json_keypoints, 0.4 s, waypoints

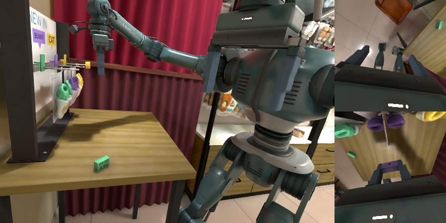R 471 -437 244, -6 2 -100, -27 -96 0, 41. L 417 81 274, 0 0 -100, 0 -100 0, 110. Base. Camera 688 231 304, -62 -74 -26, -78 61 14
{"right": {"points": [478.1, -439.8, 364.0, 478.9, -408.0, 244.3, 462.3, -466.8, 244.2]}, "left": {"points": [416.6, 81.4, 394.4, 416.7, 16.4, 274.4, 416.6, 146.4, 274.4]}, "base": [0.0, 0.0, 0.000]}

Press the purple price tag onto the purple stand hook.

{"right": {"points": [508.2, -455.7, 372.8, 510.1, -429.1, 253.0, 492.7, -477.4, 253.0]}, "left": {"points": [416.6, 81.2, 394.0, 416.5, 16.1, 274.1, 416.5, 146.1, 274.0]}, "base": [-0.5, 0.3, 0.000]}
